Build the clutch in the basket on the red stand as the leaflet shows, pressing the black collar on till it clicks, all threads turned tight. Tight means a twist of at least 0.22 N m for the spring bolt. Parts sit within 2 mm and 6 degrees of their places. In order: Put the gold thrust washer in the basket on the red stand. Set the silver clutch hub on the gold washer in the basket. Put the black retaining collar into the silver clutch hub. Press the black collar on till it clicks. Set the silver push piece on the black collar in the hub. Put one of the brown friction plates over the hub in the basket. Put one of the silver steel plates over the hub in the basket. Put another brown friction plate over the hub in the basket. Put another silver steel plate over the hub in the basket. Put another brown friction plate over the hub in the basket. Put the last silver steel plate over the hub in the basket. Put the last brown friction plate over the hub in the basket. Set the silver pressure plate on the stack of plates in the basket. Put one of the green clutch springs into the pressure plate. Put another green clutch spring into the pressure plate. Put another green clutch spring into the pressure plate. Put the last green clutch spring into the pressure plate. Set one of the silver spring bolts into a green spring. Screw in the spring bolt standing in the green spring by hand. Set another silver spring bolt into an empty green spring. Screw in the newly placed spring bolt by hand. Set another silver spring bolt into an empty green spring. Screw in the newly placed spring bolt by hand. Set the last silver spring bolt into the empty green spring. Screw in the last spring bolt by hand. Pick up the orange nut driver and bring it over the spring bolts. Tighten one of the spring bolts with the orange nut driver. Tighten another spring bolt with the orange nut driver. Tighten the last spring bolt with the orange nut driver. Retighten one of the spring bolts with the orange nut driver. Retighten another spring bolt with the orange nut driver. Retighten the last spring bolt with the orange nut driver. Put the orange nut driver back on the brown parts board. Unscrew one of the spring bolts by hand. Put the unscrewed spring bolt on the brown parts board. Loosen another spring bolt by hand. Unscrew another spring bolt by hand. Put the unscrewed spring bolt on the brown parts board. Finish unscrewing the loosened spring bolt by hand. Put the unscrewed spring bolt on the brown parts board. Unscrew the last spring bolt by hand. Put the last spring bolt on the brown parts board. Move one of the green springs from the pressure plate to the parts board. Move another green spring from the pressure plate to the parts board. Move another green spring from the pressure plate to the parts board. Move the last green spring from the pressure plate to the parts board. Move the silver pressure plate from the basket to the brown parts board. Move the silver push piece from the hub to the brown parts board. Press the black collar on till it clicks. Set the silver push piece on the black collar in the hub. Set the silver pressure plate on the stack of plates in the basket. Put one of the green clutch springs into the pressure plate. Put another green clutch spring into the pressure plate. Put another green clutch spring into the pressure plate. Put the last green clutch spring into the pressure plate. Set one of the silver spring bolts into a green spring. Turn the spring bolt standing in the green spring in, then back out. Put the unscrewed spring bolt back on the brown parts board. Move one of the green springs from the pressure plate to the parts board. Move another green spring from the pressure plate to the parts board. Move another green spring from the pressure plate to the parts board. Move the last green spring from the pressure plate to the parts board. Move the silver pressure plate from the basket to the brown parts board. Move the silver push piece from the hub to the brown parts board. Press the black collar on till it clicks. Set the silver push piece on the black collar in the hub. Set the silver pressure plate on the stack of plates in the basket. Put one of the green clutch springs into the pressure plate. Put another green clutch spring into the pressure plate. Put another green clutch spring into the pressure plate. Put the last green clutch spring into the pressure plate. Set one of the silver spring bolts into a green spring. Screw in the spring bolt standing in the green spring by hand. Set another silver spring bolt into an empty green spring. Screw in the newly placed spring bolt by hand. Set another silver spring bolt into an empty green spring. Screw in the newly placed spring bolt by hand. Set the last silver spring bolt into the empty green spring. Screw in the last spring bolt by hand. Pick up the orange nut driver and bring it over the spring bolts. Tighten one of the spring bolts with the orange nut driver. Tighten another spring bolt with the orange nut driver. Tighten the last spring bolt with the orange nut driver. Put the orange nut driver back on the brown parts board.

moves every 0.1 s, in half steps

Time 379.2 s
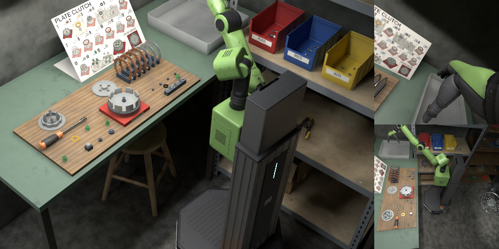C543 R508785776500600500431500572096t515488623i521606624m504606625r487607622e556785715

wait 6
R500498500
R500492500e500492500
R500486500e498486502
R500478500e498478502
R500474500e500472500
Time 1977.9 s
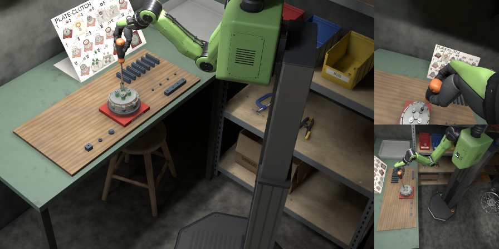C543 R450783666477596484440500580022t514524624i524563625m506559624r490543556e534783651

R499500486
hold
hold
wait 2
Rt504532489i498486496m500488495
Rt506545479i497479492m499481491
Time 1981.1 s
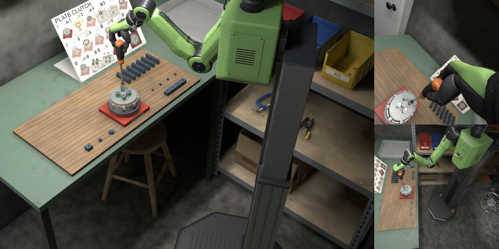C543 R450783664502600505410500543019t523526624i519565626m506556625r490543556e527781647

R498500494504488496500
R500500496t490545478m499483491
hold
Rt502544478i496477491m498478488
Rt510542480i496480492m501477487
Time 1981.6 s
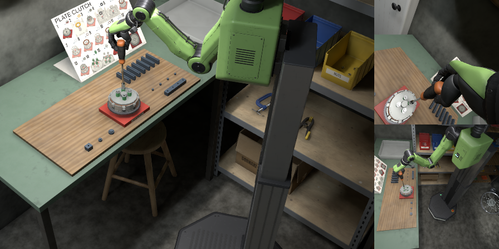C543 R450783664503600507408500540016t503528623i524559624m506559626r490543556e527782647

hold
Rt515543480m498477487
hold
Rt517543479
hold
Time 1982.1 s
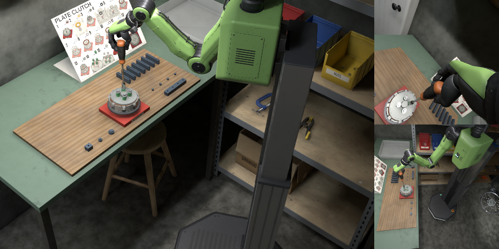C543 R450783663503600507408500539016t505527623i526559624m506559626r490543556e527782646

Rt517541482m499480489
Rt516535486i495485494m499483491
Rt516531489i495487495m500485493
Rt514528490i496487495m500487493
Rt509526492i497486495m500489495
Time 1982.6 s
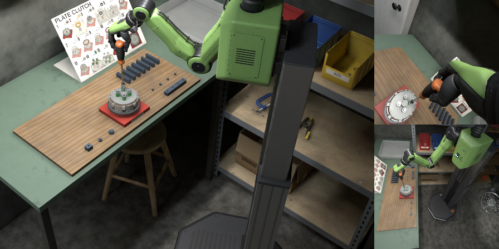C543 R450783663503600507408500539019t517526624i525564626m506557625r490543556e526781647

Rt504524493i497486496m500491496
Rt502522493m500492496
Rt502521494m500493497
Ri497485495
R500502502t502520494m500494497
R500502508502500500500i497486496
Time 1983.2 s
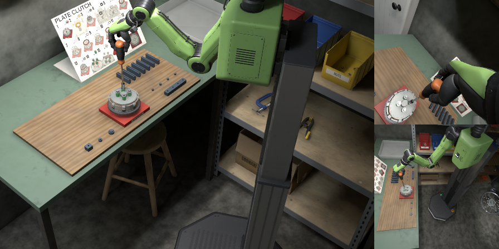C543 R450783664503600507408500539020t517525625i524564626m506557625r490543556e526781647

R501502514504500498500t501520495
R499502520504500498500
R499502524506500498500
R499502526506500498500i498487496
R499502526506500498500
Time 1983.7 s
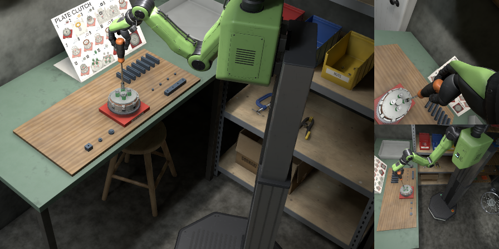C543 R450783669505599511408500540020t516526625i524564626m506558626r490543556e527781650

R499502526506498498500
R501502526508498498500
R501502524506500498500
R501502520504500498500
R501502512504500500500
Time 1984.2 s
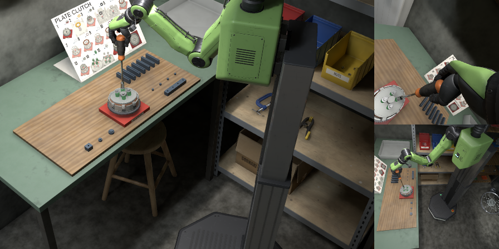C543 R450784674508599516408501539020t516526625i524564626m506558626r490543556e527780653

Rt501514496i498490497m500495497
Rt500505499i499496499m500498499
Rt500499500i500501500m500501500
Rt500498500i500502500m500502500
Rt500497500i500503500m500503500
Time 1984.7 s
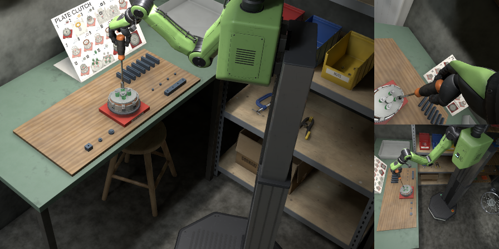C543 R450784675507598516408500539024t516524625i524566626m506560626r490543556e527780653

Rt500496500i500504500m500504500
Rt499490499i500510499m500516499r500498504
Rt499486500i500515499m500521499r500499505
R500500500t499491500r500499505
Ri500506500r500499506
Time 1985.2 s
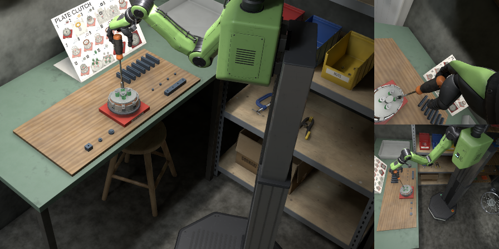C543 R450784675507598517408500539055t515511625i524581625m506580625r490541561e528780653

hold
hold
hold
Rr500500501
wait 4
R494500498498500500500
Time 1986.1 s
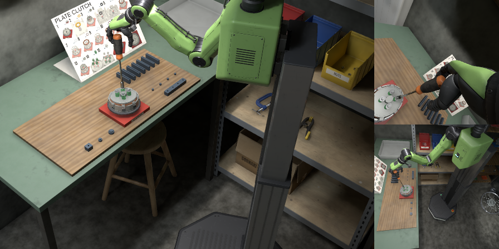C543 R450784675507598517408500539057t515511625i524582625m506583625r490540566e527780653

R488500497
R486500495498500500500
R486500495498500502500
hold
hold
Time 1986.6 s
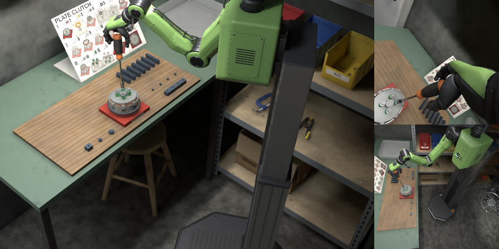C543 R447784674506599515408500539057t515511625i524582625m506583625r490540566e525779652

hold
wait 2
Rt500505500i500495500m500495500
hold
Ri500495500m500495500
Rt500504500i500495500m500495500
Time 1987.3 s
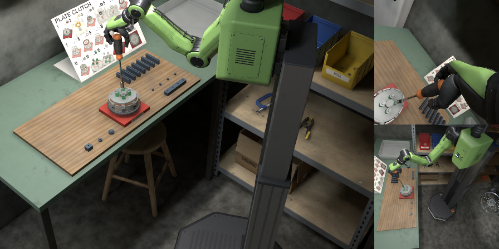C543 R447784674506599515408500539047t515515625i524577626m506577625r490540566e525779652

Rt500504500i500495500m500495500
Rt500504500i500495500m500495500
Rt500504500i500495500m500495500
Rt500505500i500495500m500495500
Rt500505500i500495500m500495500
